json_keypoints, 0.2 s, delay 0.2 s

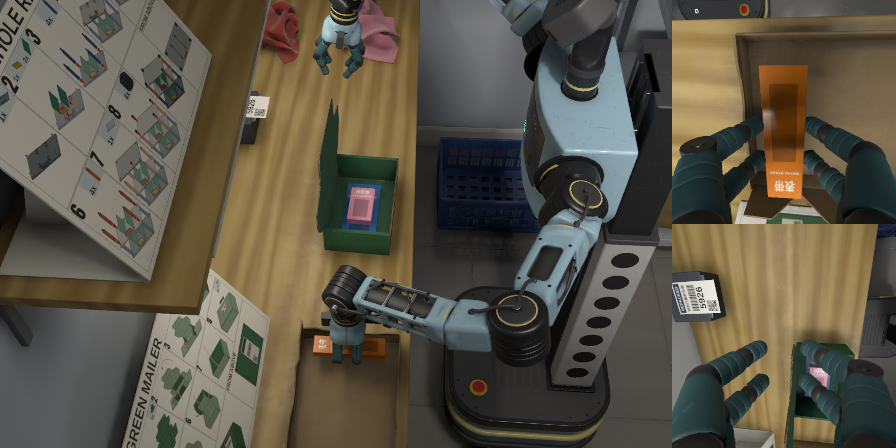R 527 -219 1071, 13 -1 -99, -99 4 -13, 30, tips 19 -23 131, 19 23 131, -19 23 131, -19 -23 131. L 459 369 868, 0 -9 -100, 0 100 -9, 34, tips 19 25 131, 19 -25 131, -19 -25 130, -19 26 131. Base. Camera 372 1148 2235, 8 -62 -78, -100 -9 -3
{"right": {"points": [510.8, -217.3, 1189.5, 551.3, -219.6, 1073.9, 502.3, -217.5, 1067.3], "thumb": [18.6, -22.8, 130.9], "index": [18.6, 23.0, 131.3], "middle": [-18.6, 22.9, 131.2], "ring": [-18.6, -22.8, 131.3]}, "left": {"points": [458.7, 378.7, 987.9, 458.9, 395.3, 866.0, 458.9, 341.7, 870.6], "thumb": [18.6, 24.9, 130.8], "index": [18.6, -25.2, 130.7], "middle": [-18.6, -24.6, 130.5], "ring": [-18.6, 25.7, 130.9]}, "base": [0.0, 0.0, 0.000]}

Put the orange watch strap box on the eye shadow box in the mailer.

{"right": {"points": [511.0, -217.4, 1189.4, 551.4, -219.7, 1073.8, 502.5, -217.6, 1067.2], "thumb": [18.6, -22.9, 131.2], "index": [18.6, 22.9, 131.5], "middle": [-18.6, 23.2, 131.5], "ring": [-18.6, -23.1, 131.4]}, "left": {"points": [459.2, 378.7, 1046.3, 458.9, 388.1, 925.1, 458.9, 348.9, 928.4], "thumb": [18.6, 20.4, 129.7], "index": [18.6, -18.0, 128.7], "middle": [-18.6, -18.3, 128.7], "ring": [-18.6, 19.4, 129.6]}}
